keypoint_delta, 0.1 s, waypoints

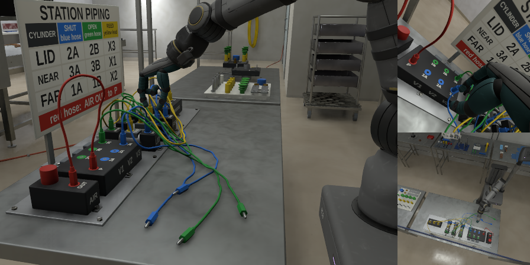R -104 185 767, -10 99 3, -92 -11 37, 11, tips 13 22 104, 13 56 105, 6 36 62. Base. Camera 357, 0 31 95, 100 0 0

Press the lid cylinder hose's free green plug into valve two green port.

R562497519479485418473487426t500500500i500500500m500500500 B500501500
